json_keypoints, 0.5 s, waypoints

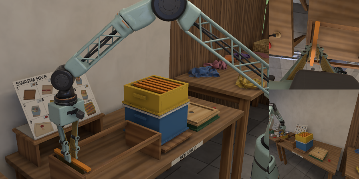R 675 627 186, 0 0 -100, 0 -100 0, 19. Base. Camera -290 1264 874, 64 -69 -34, -73 -68 -1
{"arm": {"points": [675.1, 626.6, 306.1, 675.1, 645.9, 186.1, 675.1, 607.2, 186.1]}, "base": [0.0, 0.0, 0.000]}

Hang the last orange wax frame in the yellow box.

{"arm": {"points": [677.8, 598.8, 398.3, 677.8, 608.6, 278.3, 677.9, 588.6, 278.3]}, "base": [0.0, -0.1, 0.000]}
